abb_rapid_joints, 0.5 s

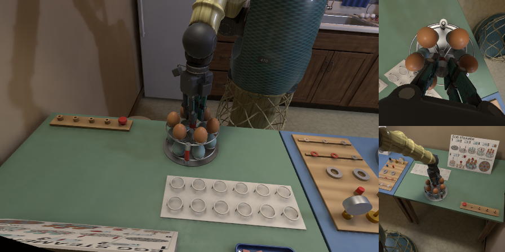R joints 150 -8 4 113 8 -37 121, 677 -138 138, 0 1 -100, -86 50 1, 22. Torso joints 534. Base. Camera 1211 59 541, -73 -28 -62, -41 91 6
MoveAbsJ [150.0,-7.7,3.8,112.5,8.4,-37.3,120.6], vmax, fine, tool0;
g_MoveTo 21.8;
Set_torso [534.3];
Set_base [0.0,0.0,0.0];

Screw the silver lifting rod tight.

MoveAbsJ [150.0,-8.5,3.3,112.5,9.7,-37.4,122.5], vmax, fine, tool0;
g_MoveTo 32.9;
Set_base [0.2,0.0,0.0];
